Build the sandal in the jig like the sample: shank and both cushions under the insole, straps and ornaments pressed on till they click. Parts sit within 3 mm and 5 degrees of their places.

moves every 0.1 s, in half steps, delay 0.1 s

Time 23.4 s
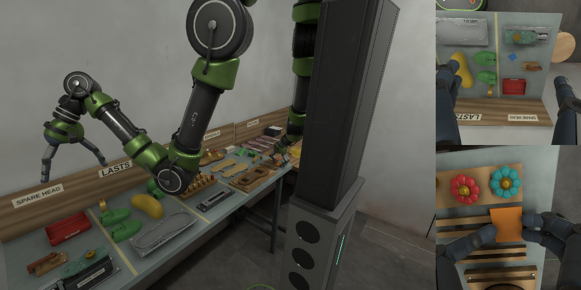C522 R597669573500600500572500430028t500478628i512523631m488523630e589574487 L393574388500600500425500434126t500575645i512426647m488426647e468575382

Ri500497499
Rt500502500
R500500498i500498500
R500488498
R498474496500498500500
R490460490500486500500
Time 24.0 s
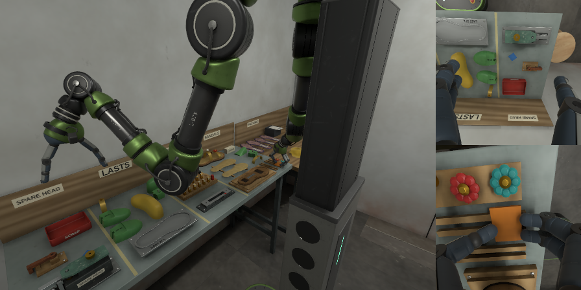C522 R597668573500600500572500430027t500478629i512522630m488522630e588575486 L393574388500600500425500433126t500575645i512426647m488426647e468575382

R476452478500470500500t500503498m500498500
R458458464500450500500
R444470454500438500500
R438482448498428500500
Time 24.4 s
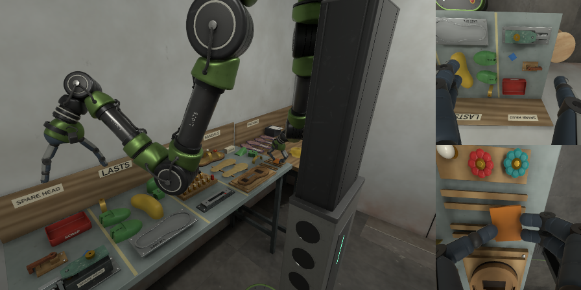C522 R590661568500600501587500451027t500478628i512522631m488522630e586577480 L393574388500600500425500433126t500575645i512426647m488426647e468575382

R436490446498424500500
R438494450498422500500
R440498450498422502500
R440500450498422502500
